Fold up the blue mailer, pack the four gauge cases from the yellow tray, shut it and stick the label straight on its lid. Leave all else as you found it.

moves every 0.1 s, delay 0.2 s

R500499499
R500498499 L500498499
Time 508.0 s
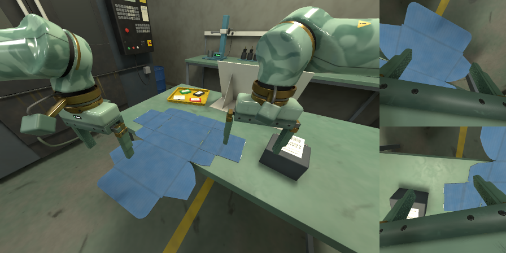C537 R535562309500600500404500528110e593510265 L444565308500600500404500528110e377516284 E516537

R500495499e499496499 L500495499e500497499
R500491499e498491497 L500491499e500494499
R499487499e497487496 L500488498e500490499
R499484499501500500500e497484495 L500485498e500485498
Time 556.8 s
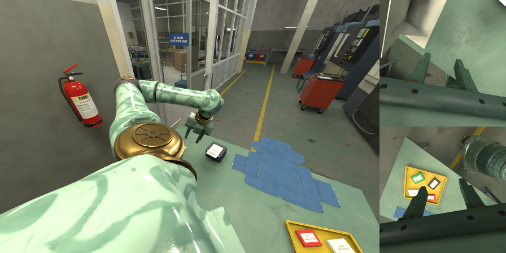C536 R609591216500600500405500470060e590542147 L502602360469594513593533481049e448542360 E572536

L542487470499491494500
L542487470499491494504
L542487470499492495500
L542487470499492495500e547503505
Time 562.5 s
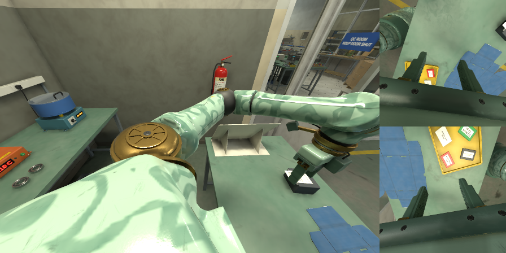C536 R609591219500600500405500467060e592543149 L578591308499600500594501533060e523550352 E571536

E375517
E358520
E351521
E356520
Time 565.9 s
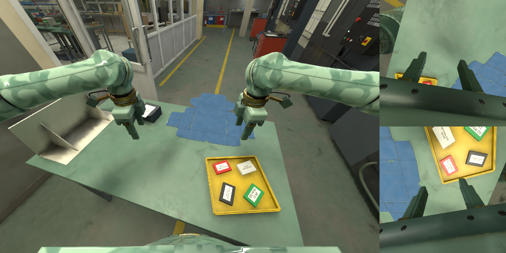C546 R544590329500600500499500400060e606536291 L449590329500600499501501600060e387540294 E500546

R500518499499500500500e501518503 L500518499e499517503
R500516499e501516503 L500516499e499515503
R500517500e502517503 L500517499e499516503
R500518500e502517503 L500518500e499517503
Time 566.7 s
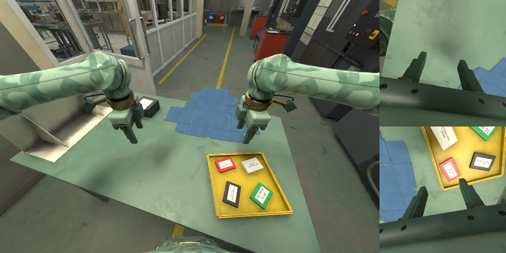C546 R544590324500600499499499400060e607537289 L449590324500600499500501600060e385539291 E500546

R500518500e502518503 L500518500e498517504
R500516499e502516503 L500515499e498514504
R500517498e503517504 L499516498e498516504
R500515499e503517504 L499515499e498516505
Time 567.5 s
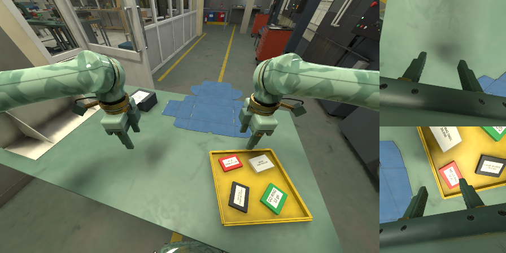C546 R544587317501600501499501400060e609534285 L449587317500600499500501600060e384535287 E500546

hold
hold
hold
R500501500 L500501500
R500506500e500503501 L500506500e500502501
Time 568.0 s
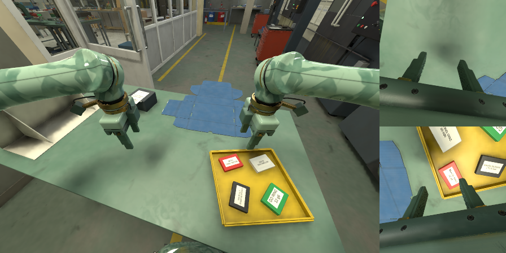C546 R544587317501600500499500400060e609534286 L449587317500600499500501600060e383535288 E500546

R500513500e500509503 L500513500e500506503
R500518500499500500500e501514504 L500517500e499511504
R500516500e502513504 L500516500e499511504
L500508499
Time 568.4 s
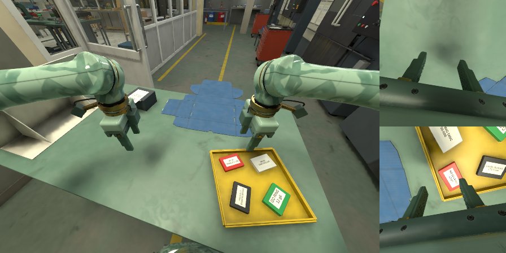C546 R544588315501600500499500400060e609533285 L449588315500600499500501600060e383534287 E500546

R500500498501500500500 L500501498
hold
L500500499
hold
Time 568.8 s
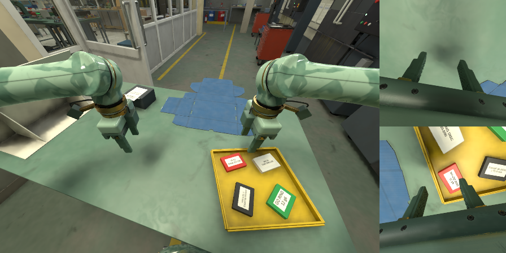C546 R544587314501600500499500400060e610532284 L449587314500600499500501600060e383532286 E500546

R500500500500500500491 L500500500500500500492
R501503507500501500500 L509503509502501500500
R502507519500503500490 L522507524505503500500
R503511527500504500500 L531510534507504499492
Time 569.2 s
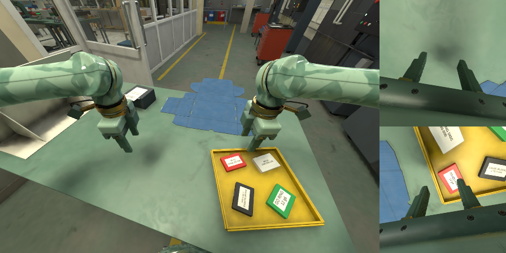C546 R544588315501600501499501400051e609533285 L450588316500600500501500600052e384533288 E500546

R503511529500504500491 L534511536508504499500
R503511528500504500500 L534510534508504499492
R503510528501504500492 L533510535508504499500
R503511528501504500500 L533511535508504499492
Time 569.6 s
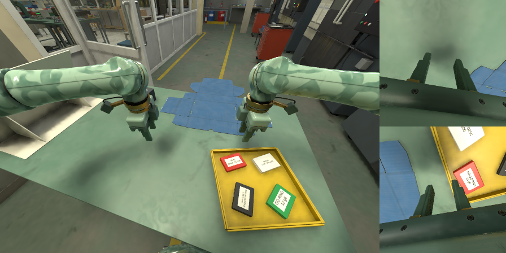C546 R545592327500600499492499400034e606536288 L464592331501599510507490599036e398537297 E500546

R503511528500504500491 L533511536508504499500
R503510528500504500500 L533510536509504498492
R503510529501503500492 L534510535509504498500
R502511528501503500500 L533510535508504499492
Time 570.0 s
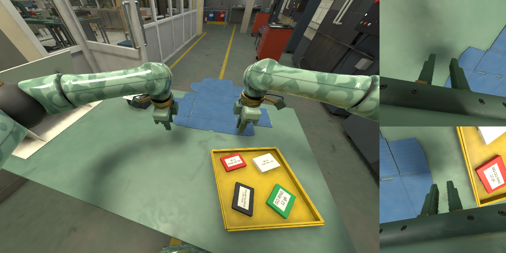C546 R547597340500600499486499401017e600540292 L479597346503598521513479597020e412543303 E500546

R503511528501504500492 L533510536508504499500
R503512527501504500500 L533510535509504499495
R503513527501504500500 L533511535509504499500
R502510519501503500500 L524508526507503499497
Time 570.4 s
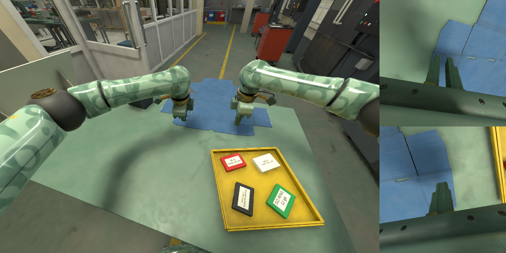C546 R548602352500600499481499402000e593544297 L493602362506595531518468593004e429549306 E500546

R500504508 L511503511
R499499501 L502499502
hold
hold
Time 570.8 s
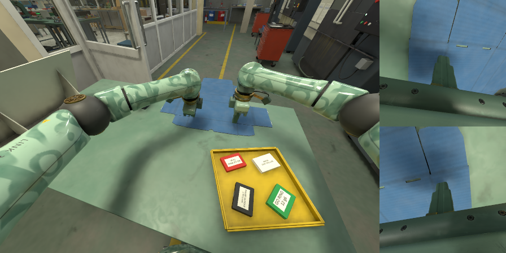C546 R549605358500600500478500402000e590546298 L500604369508593536521463591000e437551306 E500546

hold
R498499499 L500502499496500501500
R496499499500501500500 L499504499491500502500
R497506500 L499505498489500502500
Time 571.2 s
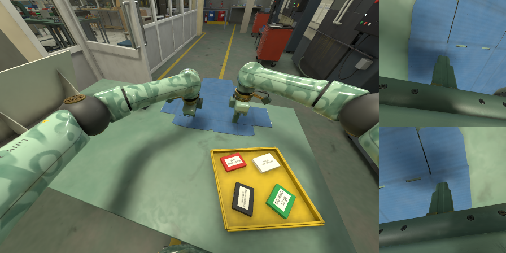C546 R548605358500600500478500402000e590546298 L500604369507594534521465591000e438551306 E500546

R499513500 L499505498489500502500
R500513499 L499510499
R500508499 L500514499498501501500
R500506499 L500512499
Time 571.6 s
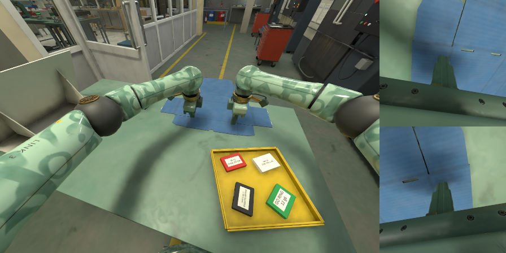C546 R547609358500600500478500403000e589548299 L499608368505598521522479595000e446552305 E500546

R500504499 L500508499
R500502499 L500506499
L500505500
hold
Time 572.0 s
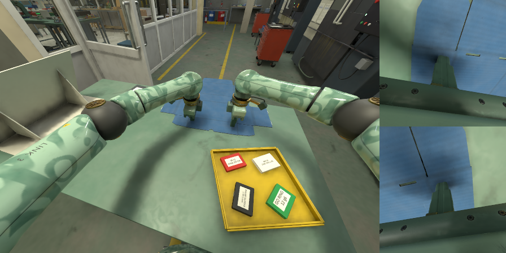C546 R548611358500600500478500403000e589549299 L499612368504598520522479595000e447554305 E500546

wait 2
R500502500 L499503500
R500503500
R500504500
hold
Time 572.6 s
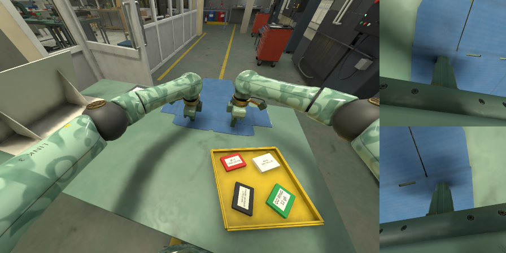C546 R548611358500600500478500403000e589549299 L499612369504598520522479595000e447554305 E500546

hold
R499504501 L500503500
R497503501 L500503499500499500500
R495503498500498500500 L498503494499498500500
R493503493500497500500 L495503488497497500500
R491503489500496500500 L492504481496496500500
R490503487500495500500 L490504477496495501500e479499503
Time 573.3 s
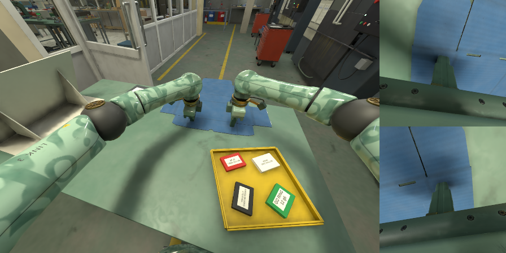C546 R547611357500600500479500402000e589549299 L499612367504598520520479596000e444554306 E500546

R490503485499494501500 L488504475495495501500
R489503484499494501500 L488504474494494501500
R489503484500494500500 L487504473494493501500
R488503483499493500500 L487504471494494501500
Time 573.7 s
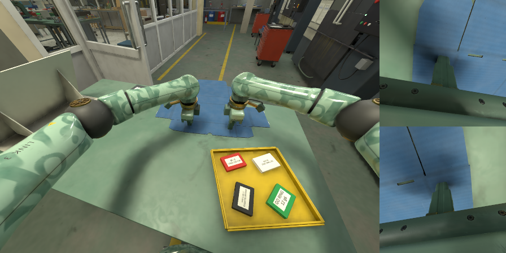C546 R543611353500600500486500401000e590549298 L495612359502599516515484598000e437553306 E500546

R488503484499493500500 L487504472494494500500
R488503484499494500500e500498500 L488504473494494500500
R489503485499494500500 L488504475494494500500
R490503486500494500500 L489504477494494500500
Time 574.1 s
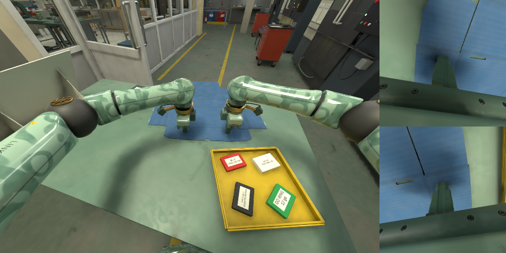C546 R538611346500600500495500400000e592549297 L490612348500600509505491599000e428552306 E500546

R491503488500495500500 L491504480495495501500
R493503491499497500500 L493503484496497501500
R496503494499498500500 L495503490498498500500
R498503497 L498503495
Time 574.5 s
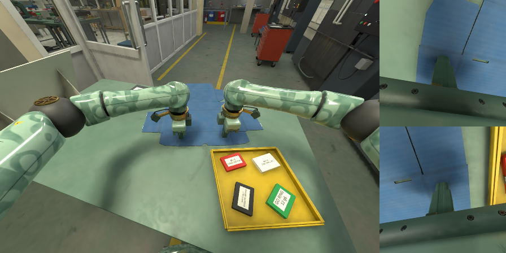C546 R534611340500600501504501400000e592548297 L485612338500600502496498600000e421551305 E500546

hold
hold
R499496499 L499499498499500500500
R498489501500501500510 L499495498
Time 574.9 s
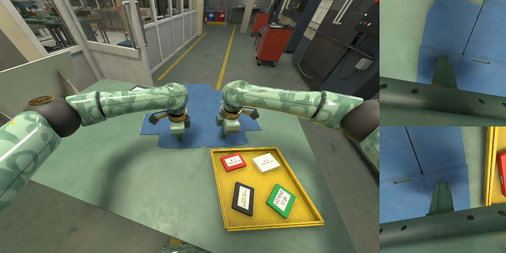C546 R533611340500600500505500400000e592548297 L485612336500600501495499600000e420551305 E500546

R494481511501507503507 L501491498
R488479520502514506500 L504489497
R484485527503517508504 L508488494
R482493531503517508506 L511487491
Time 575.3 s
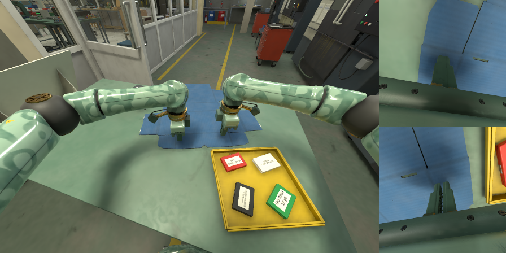C546 R531606343497600501498501400004e591546298 L485610336500600500495500600000e420550305 E500546

R481498532503518508500 L514488488
R481500531503518508503 L516491487
R481500531504517508500 L518495486500501500500
R481500532504517508504 L519499485
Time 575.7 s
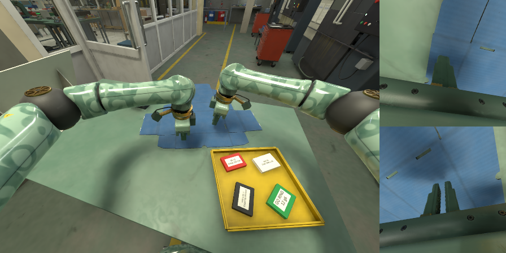C546 R522603358485599508468503405013e582546302 L491604331500600500495499600000e424545306 E500546

R480500532504517508500 L518502486
R480501532504518507503 L517505486
R481504532504518507500 L516507486
R483506529503516507500 L515508488
